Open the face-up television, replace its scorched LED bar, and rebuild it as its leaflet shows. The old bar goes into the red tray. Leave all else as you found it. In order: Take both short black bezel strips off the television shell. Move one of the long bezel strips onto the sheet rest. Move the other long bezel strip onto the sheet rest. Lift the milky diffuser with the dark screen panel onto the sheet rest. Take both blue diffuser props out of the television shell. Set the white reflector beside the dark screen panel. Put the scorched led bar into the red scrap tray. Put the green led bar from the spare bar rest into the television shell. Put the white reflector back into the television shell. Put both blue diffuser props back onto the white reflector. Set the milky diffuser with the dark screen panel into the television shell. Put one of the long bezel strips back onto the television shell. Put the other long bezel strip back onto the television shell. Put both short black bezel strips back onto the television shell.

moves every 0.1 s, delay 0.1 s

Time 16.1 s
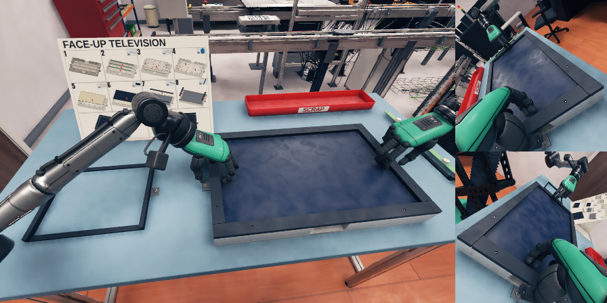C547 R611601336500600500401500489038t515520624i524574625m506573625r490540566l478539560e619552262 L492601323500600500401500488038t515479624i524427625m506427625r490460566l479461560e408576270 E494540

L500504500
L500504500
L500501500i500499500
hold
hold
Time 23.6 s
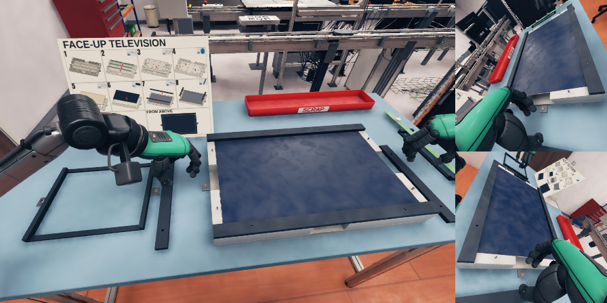C547 R622592332500600501411499546037t515521625i524573626m507573625r491540566l478540559e627530242 L475593318500600502425501434038t515480624i524427625m506426625r490460566l479461560e392573256 E494540

R491501490501520501500 L517501492501480499500
R491501488501520501500 L517500490501480500500
R491501486501520501500 L517501487501481500500
R492501483501520501500 L518501485501481499500
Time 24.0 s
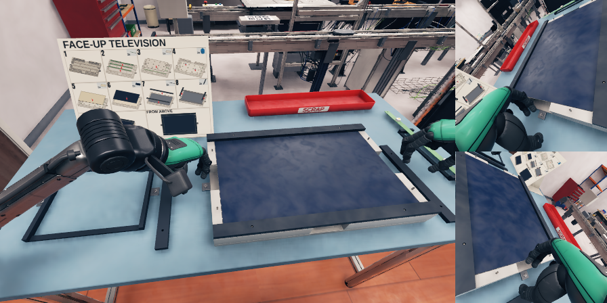C547 R618592327500600503428498569037t515521625i524573626m507573625r491540566l478540559e625517233 L482593314500600503446502416038t515480624i524427625m506426625r490460566l479461560e398577260 E494540

R492501481501520501500e492478473 L519501483501480499500
R492501479501519501500e491481472 L519500481501480500500
R492501478501519501500e490481473 L519500480500480500500
R492501476500520501500e486475476 L519500478500481500500
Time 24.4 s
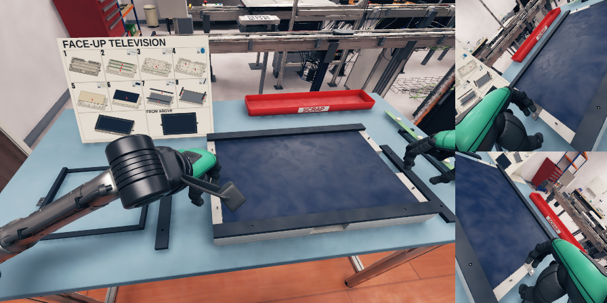C547 R614592319499600504451496587037t515521625i524573626m507573625r491540566l478540559e621508222 L490593307500600504472504404038t515480624i524427625m506426625r490460566l479461560e409583265 E494540

R492500476500519500500 L519501477500481500500
R494501478500516500500 L516502479500484500500e527495522
R495501483500512500500e486481488 L515501483501488499500e510461538
R496502485500510501500 L512501486500490500500e503436548
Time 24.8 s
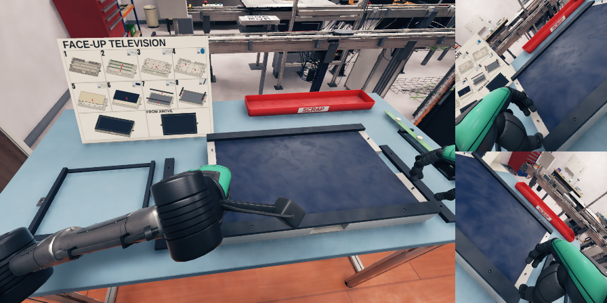C547 R612592310500600505474495597037t515521625i524573626m507573625r491540566l478540559e615498216 L498593298500600505497505400038t515480624i524427625m506426625r490460566l479461560e419579275 E494540

R496504486500510501500 L508505488499490501500e507439540
R497511487500509500500 L507512489499491501500e512461525
R498517490500506500500 L506516490499494500500e511481513
R499518495500503500500 L503517495e505490506
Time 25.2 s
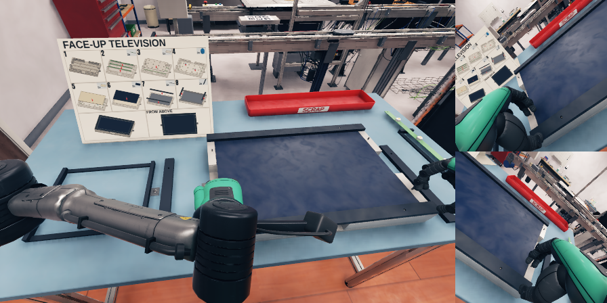C547 R610594305500600505486495599037t515521625i524573626m507573625r491540566l478540559e612493216 L501595293499600506509506401038t515480624i524427625m506426625r490460566l479461560e422563285 E494540

R499514499 L500514499500499500500e500494502
R500508500 L500508500
R500503500
hold
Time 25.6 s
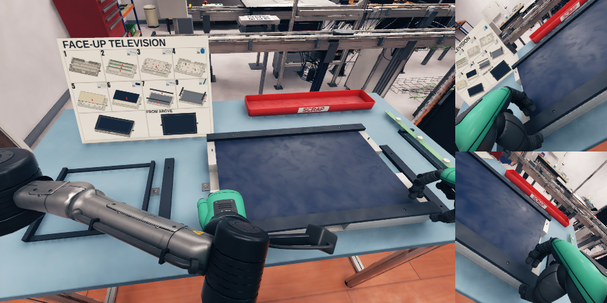C547 R610599304500600505489495599037t515521625i524573626m507573625r491540566l478540559e613494218 L502600292499600505512505401038t515480624i524427625m506426625r490460566l479461560e424561287 E494540

hold
R500504500 L499504500e498496501
R500506500t500503500i500496500m500498500 L499507500499501500500t500498500i500502500m500502500e498494502
R500505500t500505500i500494500m500495500 Lt500496500i500504500m500505500e499495502
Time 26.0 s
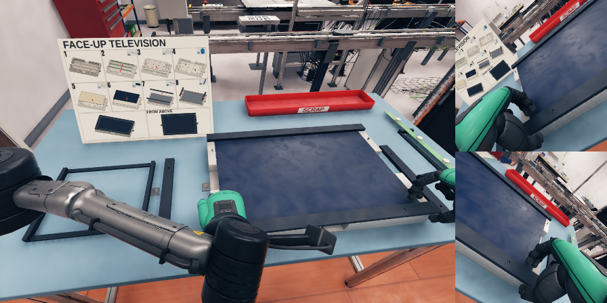C547 R610600304500600505489495599037t515521625i524572626m507573625r491540566l478540559e613494219 L502601292499600505511505401038t515480624i523427625m506427625r490460566l479461560e423559287 E494540

R500503500t500505500i500494500
Rt500505500i500493500m500495500 L500501499t500496500i500504500m500505500
Rt500505500i500493500m500495500 Li500504500m500505500
Rt500505500i500493500m500495500 Lt500497500i500504500m500505500
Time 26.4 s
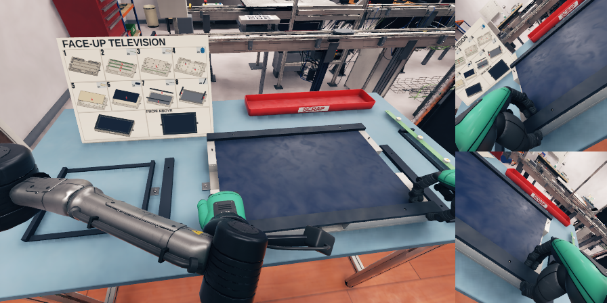C547 R610600304500600505489495599026t515526625i524565626m507567625r491540566l478540559e613494219 L502601292499600504511505401029t515475624i523431625m506432625r490460566l479461560e423559287 E494540

Rt500500499i500498499m500495500 Lt500497500i500504500m500501500
Rt500503499i499495499m499500500 Lt500497500i500499500m500499499
Rt500510498i499492498m499497499r500500499 Lt500497500
Rt501518496i498489497m499495497r500500497l500500497 Lt500501500i500501500m500501500
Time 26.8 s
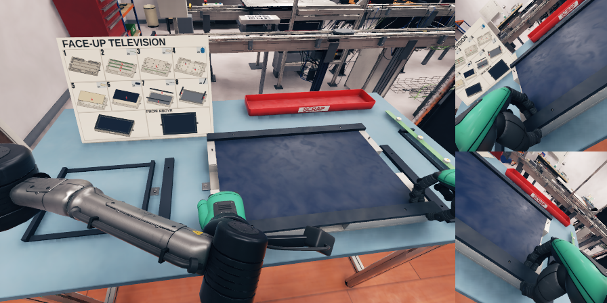C547 R610600304500600505489495599023t515526624i524564626m506565625r491540566l478540559e613494219 L502601292499600504511504401025t515472624i524432625m506432625r490460566l479461560e423559287 E494540

Rt502521494i498487496m500492497l501500497 Lt500494498i500505499m500505499r500500499l500500499
Rr500500497 Lt501487496i499509498m500509498r500500497l501500497
Rm500492497r500500497l501501498 Lt501483495i499510497m500510496
Rl500500498 Lm499509497r500500497
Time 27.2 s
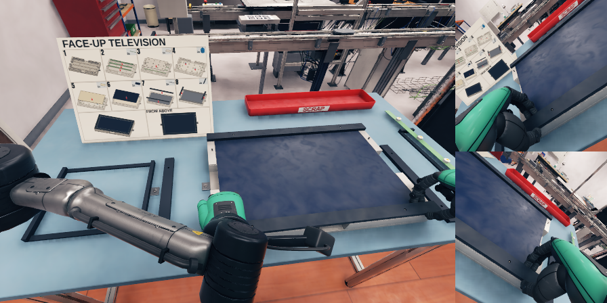C547 R610600304500600505489495599021t515528624i524564626m506564625r491540561l479540556e613494219 L502601292499600504511504401021t515471623i524435625m507434625r490460563l479461557e423559287 E494540

Rr499500497l500500498 Lr500500497l501500497
Rr499500497l500500498
Lr500500497
Rr500501498l500501498 Lr500499497l500500498
hold
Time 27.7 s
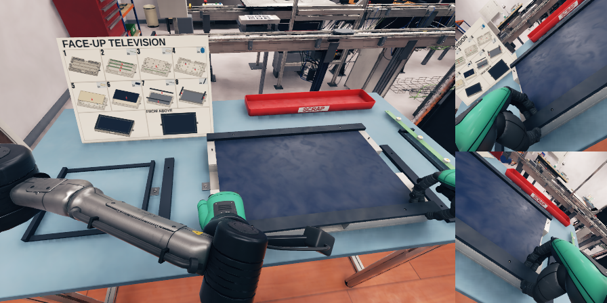C547 R610600304500600505489495599021t515528624i524564626m506564625r490540559l479540553e613494219 L502601292499600504511504401021t515471623i524435625m506434625r490460561l479461555e423559287 E494540

hold
Rr500501499l500501499 Lr500499498l500499498
Re501502496
Re502503494
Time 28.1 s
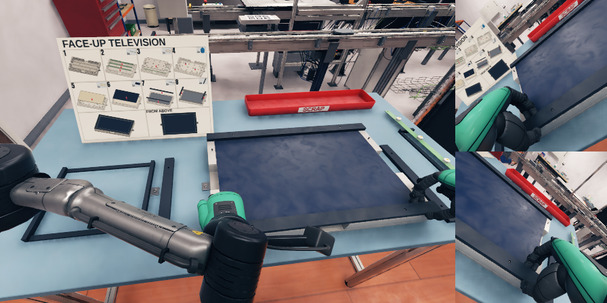C547 R610600304500600505489495599021t515528624i524564626m506564625r490541557l478542552e614495219 L502601292499600504511504401021t515471623i524435625m506435625r490459557l479460552e423559287 E494540

Rt501519494r500501499l500500499e502504493 Lr499499499l500499499
Re502506492
Re503508490
Re504511487
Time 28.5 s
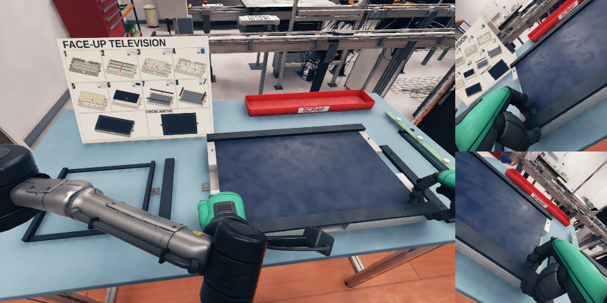C547 R610600304500600505489495599021t515528624i524564626m506564625r490542556l478542551e615497216 L502602292499600504511504401021t515471623i524435625m506435625r490458556l478459551e423559287 E494540

Re505515484
Re505520482
R500500500e505523480
Re505525480
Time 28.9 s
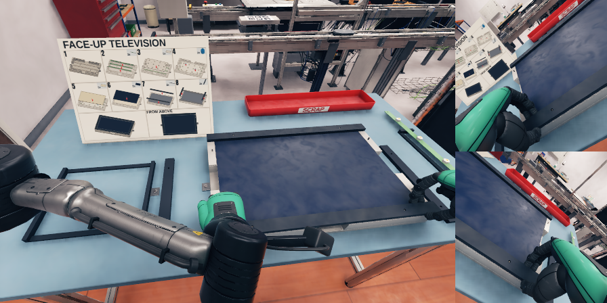C547 R610600304500600505489495599021t515528624i524564626m506564625r490542556l478542551e617505210 L502602292499600504511504401021t515471623i524435625m506435625r490458556l478459551e423559287 E494540

Re504526481
Re503527483
Re502528484
Re501528485
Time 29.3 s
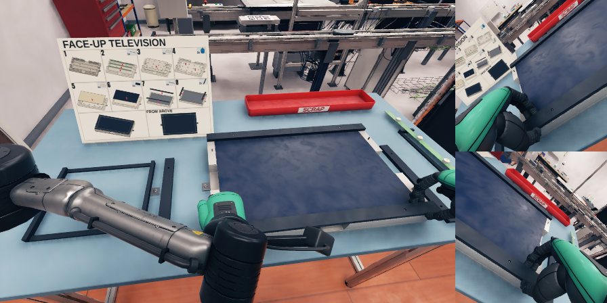C547 R610600304500600505489495599021t515528624i524564626m506564625r490542556l478542551e619516203 L502602292499600504511504401021t515471623i524435625m506435625r490458556l478459551e423559287 E494540

R500500500e501529486
R500499500e500522490 L500500500
R500498501e499510495 L500499500e500492503
R500495500 L499496500e501490504
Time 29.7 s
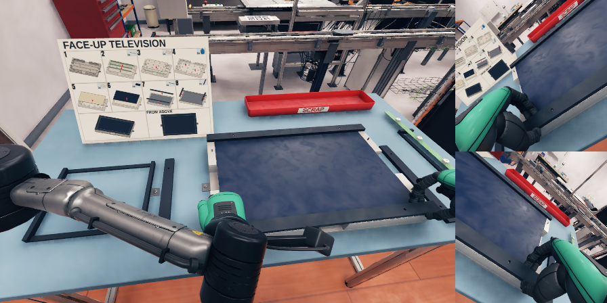C547 R610600304500600505489495599021t515528624i524564626m506564625r490542556l478542551e619525199 L502602292499600504511504401021t515471624i524435625m506435625r490458556l478459551e423559287 E494540

R499491500 L499491500
R495487504 L495487504
R489485510 L489485510
R478488520 L478488520
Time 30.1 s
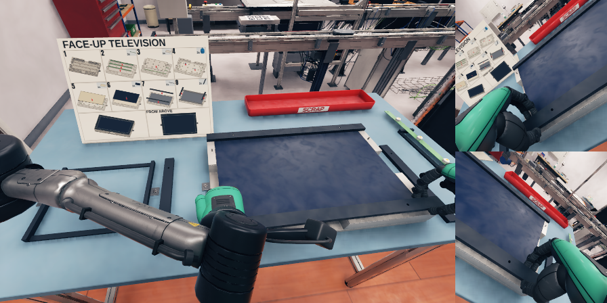C547 R608595306500600505489495599021t515528624i524563626m506564625r490542556l478542551e619525199 L500596294499600504511504401021t515471624i524435625m506435625r490458556l478459551e420555288 E494540

R467495530 L467494530
R459500537e518513543 L459500537
R457501538 L458501539
R457501537 L458501537e458486472
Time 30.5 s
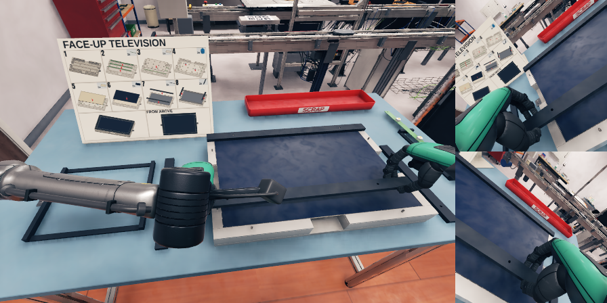C547 R595593318500600505489495599021t515528624i524564626m506564625r490542556l478542551e624527211 L487595306499600504511504401021t515471624i524435625m506435625r490458556l478459551e407551282 E494540

R457501536 L457500536e463486471
R455500534501499500500 L456500534e467489470
R453500532 L454500532e471491470
R451501529 L452501529e474492469
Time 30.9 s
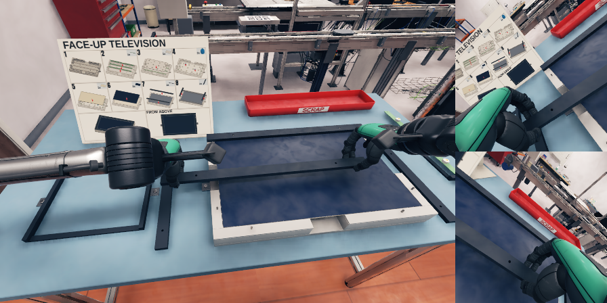C547 R577593333500600505489495599021t515528624i524564626m506564625r490542556l478542551e628534234 L468594320499600504511504401021t515471624i524435625m506435625r490458556l478459551e391547270 E494540

R450501526 L451501527e477492469
R448501522 L449501522
R446501518 L448501518
R445501513 L446501514
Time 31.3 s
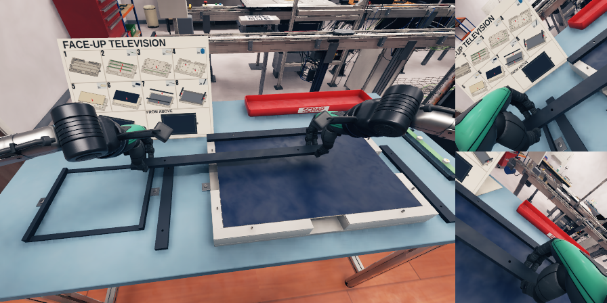C547 R553593345500600505489495599021t515528624i524564626m506564625r490542556l478542551e621541262 L444594332499600505511505401021t515471624i524435625m506435625r490458556l478459551e379543253 E494540

R444501509 L445501510
R443502503e470508543 L445501503
R443502497e469506539 L445500498
R444501491e467505535 L445500492
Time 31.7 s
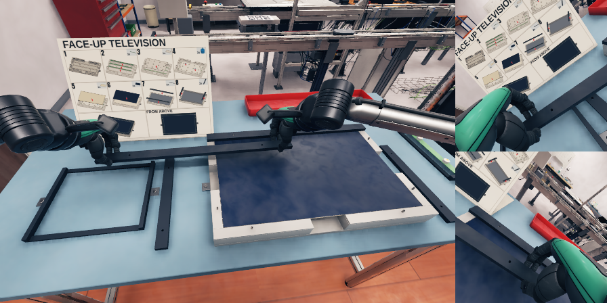C547 R530593347500600505489495599021t515528624i524564626m506564625r490542556l478542551e609545280 L421594334499600505511505401021t515471624i524435625m506435625r490458556l478459551e373541239 E494540

R445501485e465506532 L446500486
R447501479e466506528 L448501480
R449502474e464506526 L450502475
R452501470e463505523 L453501471
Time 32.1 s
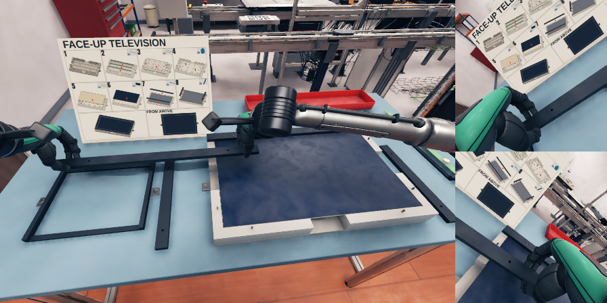C547 R508593340500600506489494599021t515528624i524564626m506564625r490542556l478542551e594548292 L399594326499600506512506401021t515471624i524435625m506435625r490458556l478459551e371537221 E494540

R454502466e461505520 L455501467
R456501464e460502518 L457501464
R459501461e459498516 L459501462
R461502459e458500514 L462501460e512493458
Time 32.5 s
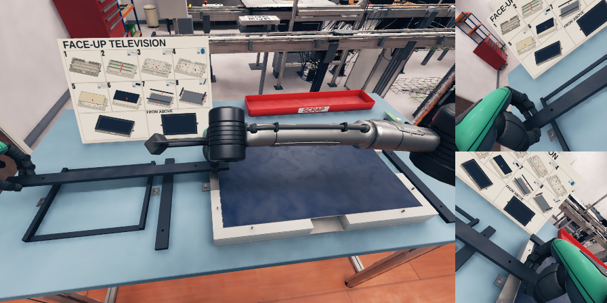C547 R491594327500600506489494599021t515528624i524564626m506564625r490542556l478542551e582549298 L382594314499600506512506401021t515471624i524435625m506435625r490458556l478459551e372534207 E494540

R462502458e455503511 L463501459e514495459
R466510460e456508507 L466509461
R470520464e461512502 L470520465
R479528475e472515499 L480528475
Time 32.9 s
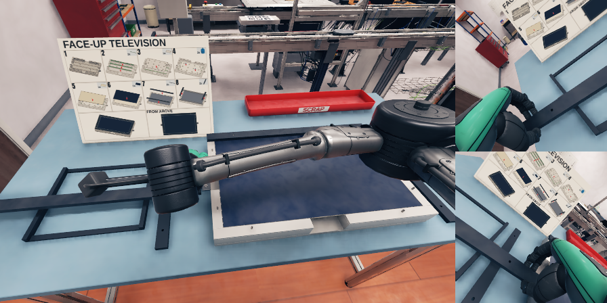C547 R475597309500600506489494599021t515528624i524564626m506564625r490542556l478542551e560553303 L366597295499600506512506401021t515471624i524435625m506435625r490458556l478459551e379531188 E494540

R489530488e487513497 L490530488
R497527496e497510498 L498527497
R500520500 L501520500
R501512500 L502513500
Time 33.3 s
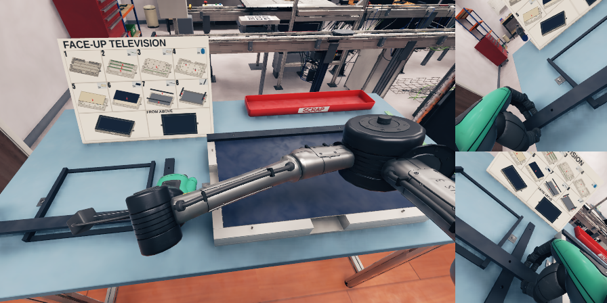C547 R472608306500600506489494599021t515528624i524564626m506564625r490542556l478542551e557557302 L363608292499600506512506401021t515471624i524435625m506435625r490458556l478459551e379531188 E494540

R500505500
Lt503484495i498508498r500499499l500499500
hold
Rt502518495m500493497r499501500 Lt503485496m500508497
Rt501509498i499494498m500497499r500501500 Lt501493498i500504499m500504498
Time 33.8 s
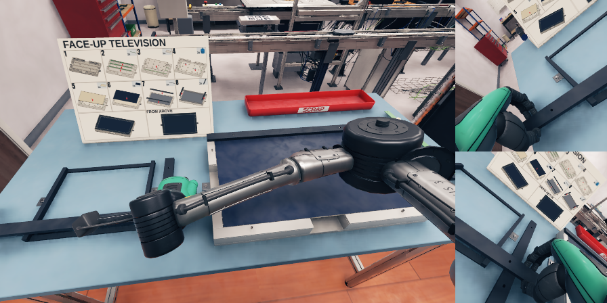C547 R472608306500600506489494599021t515528624i524563626m506564625r490542556l478542551e557558302 L363608292499600506512506401021t515471623i523435625m506435625r490457556l478458551e378531189 E494540

R500501500t500499500i500501500m500501500r500499500 L500500500t500501500i501500500m500499500r500501500l500501500
R500500500500500500500r500499500 Li501499500
Rt500498500i500502500m500502500 L500500500t500501500i500498500m500498500
Rt500498500i500502500m500502500 L500500500t500501500i500497500m500498500
Rt500497500i500503500m500503500 Lt500503500i500496500m500497500
R500500500t500493500i500509499m500507500r500498502l500499501 L500500500t500506500i500495500m500495500r500500503l501500501
Rt500496500i500507499m500506500r500499506l501498505 Lr500501503l501502505
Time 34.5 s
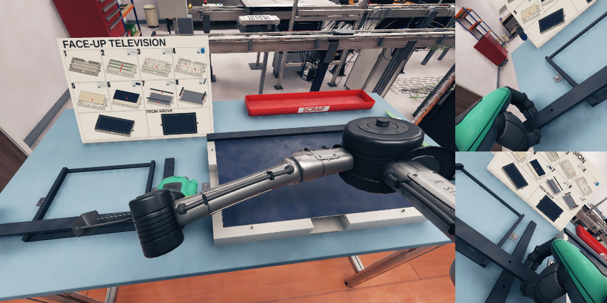C547 R472608306500600506489494599029t515524625i524567626m506568625r490542556l478542551e557558302 L363608292499600506512506401028t514474624i523431625m506431625r490458556l478459551e379531189 E494540

Rr500499506l501499504 L500500500r500501507l501501504
Ri500501500l501499506
Rr500500502 L500500500l500500502
Rr500500502l500499504 Lt501501501r500500502
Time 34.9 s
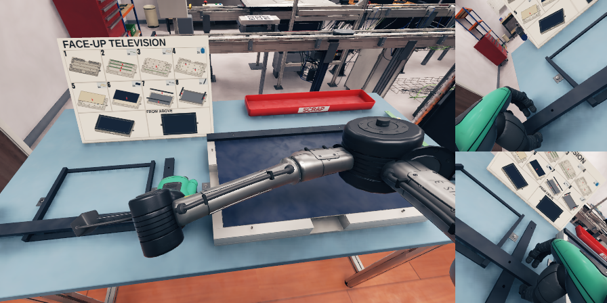C547 R472608306500600506489494599038t515521625i524574626m506573625r490540562l479540556e557558302 L363608292499600506512506401036t514479624i523428625m506428625r490459563l478460555e379531189 E494540

Rr500500502l500500502 Lm501499500r500500502l500500502
Rr500500502 Lr500500502
R500500500r500500502 Lr500500502l501500502
R500492500 L500492500
R501478500 L501478500
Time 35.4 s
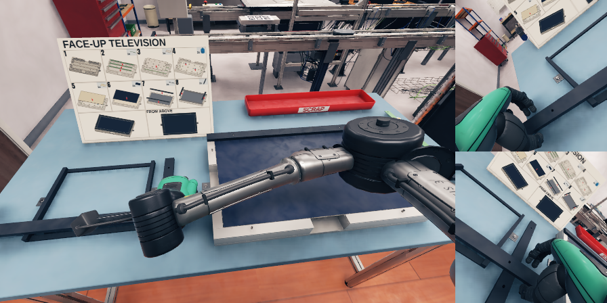C547 R472608306500600506489494599038t515521625i524574626m506573625r490540565l478539559e557558302 L363608292499600506512506401038t515480625i523428625m507427625r490459565l478460557e379531189 E494540

R509468504 L508468504l500500501
R520464511e522480503 L521465511
R533473518e537481500 L533473518
R543487523e549486494 L543487523
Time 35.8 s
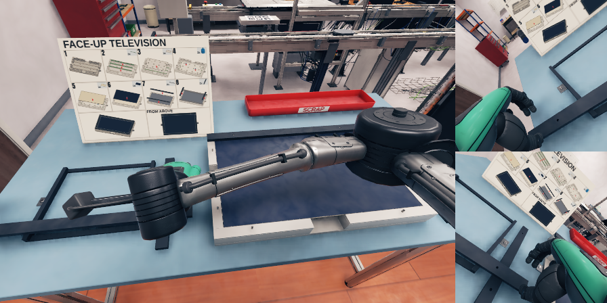C547 R475596308500600506489494599038t515521625i524574626m506573625r490540566l478539559e561553303 L367596294499600506512506401038t515480625i523428625m507427625r490459566l478461559e380530187 E494540

R548498526e555492488 L548498526
R549501527e556492483 L549501527
R549501526e554492478 L548501526
R549501526e550491474 L548501526
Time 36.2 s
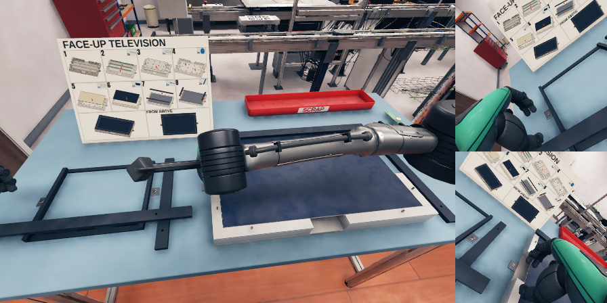C547 R494592318499600506489494599038t515521625i524574626m506573625r490540566l478539559e583548298 L386592304499600506512506401038t515480625i523428625m507427625r490459566l478461559e376531195 E494540

R549501526 L549501526
R549501526 L549501526
R549501526 L549501526
R549502526 L549501527
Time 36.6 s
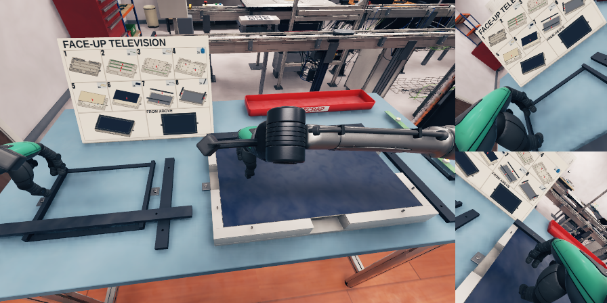C547 R517592330500600506489494599038t515521625i524574626m506573625r490540566l478539559e607545283 L409592317499600505512505401038t515480625i523428625m507427625r490459566l478461559e371536218 E494540

R548501527500501500500 L549501527501499501500
R548501526 L549500526e509508558
R549501526 L548501526500500500500
R549501526 L548500526
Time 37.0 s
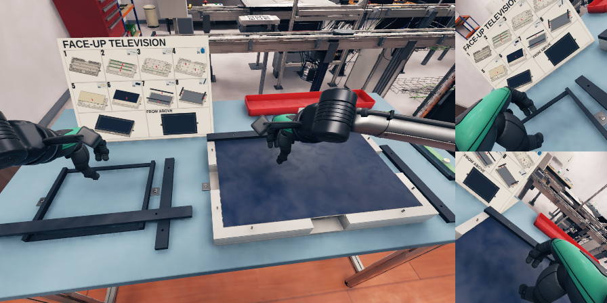C547 R538592340500600505489495599038t515521625i524574626m506573625r490540566l478539559e617542270 L429593328499600506512506401038t515480625i523428625m507427625r490459566l478461559e374540242 E494540

R549501526 L549502526
R549501526 L549501526
R549501527e508492485 L549501526
R549501527 L549501526
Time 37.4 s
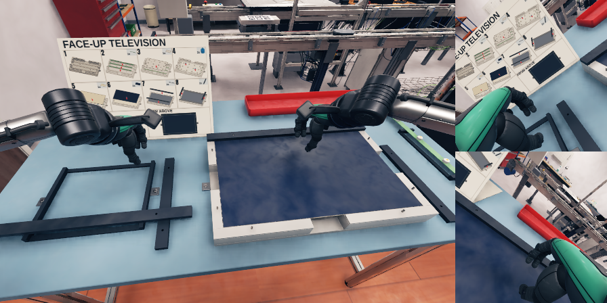C547 R556592350500600505489495599038t515521625i524574626m506573625r490540566l478539559e620541264 L447593338499600505512505401038t515480625i523428625m507427625r490459566l478461559e382544259 E494540

R549500526 L549501526
R549502525 L549501526e539501538
R549501526 L549500526e541499534
R549501526 L548501526e543499530
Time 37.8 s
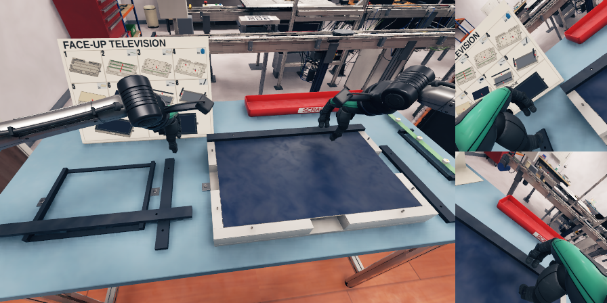C547 R579592362500600505489495599038t515521625i524574626m506573625r490540566l478539559e622540261 L470593350499600505512505401038t515480625i523428625m507427625r490459566l478461559e403546280 E494540

R548500526 L548502526e546500526
R547502525 L547503525e547500522
R536509520 L536508519e537502515
R520519511 L520518511e521506507
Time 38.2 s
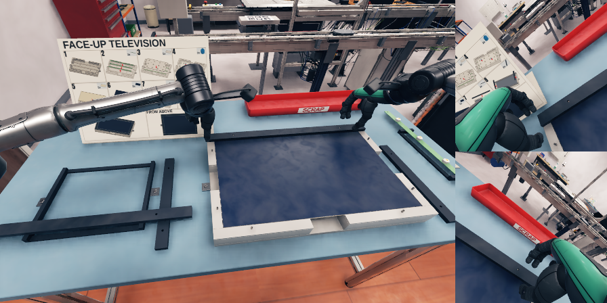C547 R599593373499600505489495599038t515521625i524574626m506573625r490540566l478539559e620540264 L490594361499600505512505401038t515480625i523428625m507427625r490459566l478461559e422546290 E494540

R507522503 L506522504501500499500
R501517500 L500518501
R499511499 L499512500
hold
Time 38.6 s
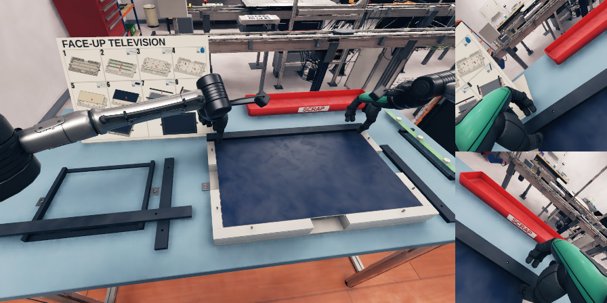C547 R602600374500600505489495599038t515521625i524574626m506573625r490540566l478539559e620542265 L493601363499600505512505401038t515480625i523428625m507427625r490459566l478461559e424549290 E494540

hold
Rt501500500i500498500 Lt500499500
Rt500505500i500494500m500495500 Lt500495500i500504500m500505500
Ri500494500
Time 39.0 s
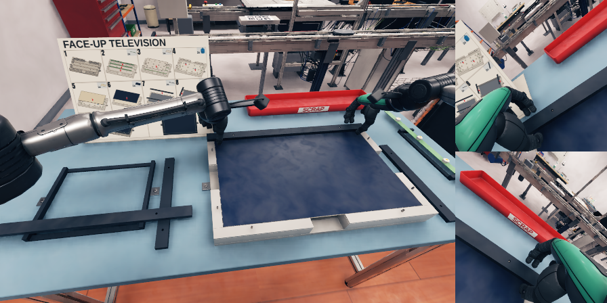C547 R602600374500600505489495599037t515521624i524573626m506573625r490540566l478539559e619542266 L493601363500600505512505401037t514479624i523428625m507427625r490459566l478461559e424549290 E494540

Ri500494500m500495500 Lt501494500i500504500
Rt500505500i500494500m500495500 Lt501494500i500504500m500505500
Rt500505500i500494500m500495500 Li500504500m500505500
Rt500505500i500499499m500495500 Lt500494500i500504500
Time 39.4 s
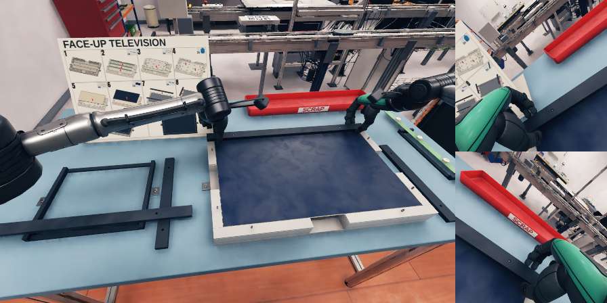C547 R602600374500600505489495599027t515525625i524566626m506567625r490540566l478539559e619542266 L493601363500600505512505401027t515475625i523433625m507432625r490459566l478461559e424549290 E494540

Rt500506500m500501500 Lt500494500i500499500m500499500
Rt501505499i499495499m500498499 Lt500494500
Rt501511497i499490499m500495498r500500498l501500499 Lt501494498i500503499m499504499
Rt502517494i498487497m499490496r500500497l501500497 Lt501489496i499508498m499509497r500500497l501500498
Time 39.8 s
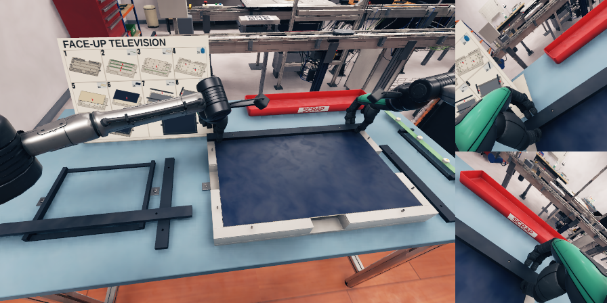C547 R602600374500600505489495599024t515528625i524566625m507567626r490540566l478539559e619542266 L493601363500600505512505401024t515472625i523432625m507432626r490459566l478461559e424549290 E494540

Rt502518494i498487496m499489496 Lt502482494i499511498m499513496
Rt502519494i498487496r500500497 L499503500t502482494m500511496r500500497l501499497
Rr500500497l501500498 Li499508498r500500497
Rl501501498 Ll501500498
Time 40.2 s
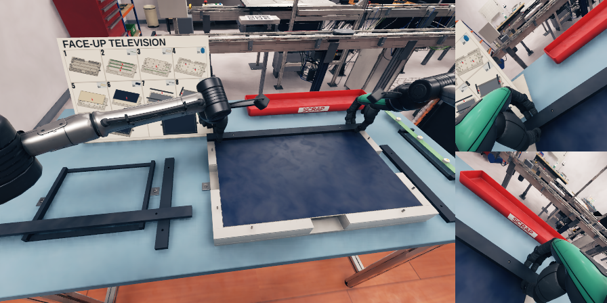C547 R602600374500600506489494599021t515528624i524564626m506564625r490540563l479539556e619542265 L493601363500600505512505401021t515471624i524435625m506435625r490459563l479460557e424549290 E494540

Rr500500497l500500498 Lr500500497l500500498
Rl500500498
Rr500501497l500500498 Lr500499497l500500498
R500502500
R500500500 L500501500r500499497l500499498
R500499500r500501498l500501499 L500499500
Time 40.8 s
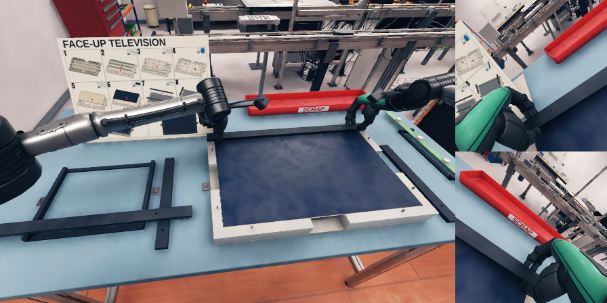C547 R602600375500600506489494599021t515528624i524564626m506564625r490541558l479540553e619542266 L493601363500600506512506401021t515471624i523435625m507435625r490459558l479460553e424549290 E494540

R500496500 L500496500
R500491500 L500491500r500499499l500499499
R500484499m500492497r499501499l500501499 L499484499
R489486496 L488485496
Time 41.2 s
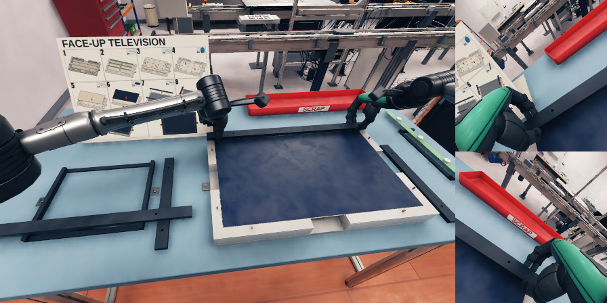C547 R602598374500600505489495599021t515528624i524563626m506564625r490542556l478541552e619542265 L493599363499600505512505401021t515471624i523435625m507435625r490458557l478459552e424548290 E494540

R472490493 L472490493
R457495490 L456496490e460494484
R448497487 L448499488e454494478
R445500486 L444500487500500500500e454495474
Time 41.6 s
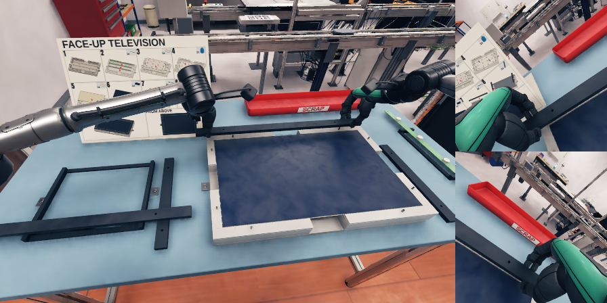C547 R592594372500600506490494599021t515528624i524563626m507564625r490542556l478542551e620541265 L483594360499600506512506401021t515471624i523435625m507435625r490458556l478458551e414547287 E494540

R445501486 L444501486e456497470
R445502486 L445501486e459496468
R445501486 L445501486e462495465
R444502486 L444502486e465495463
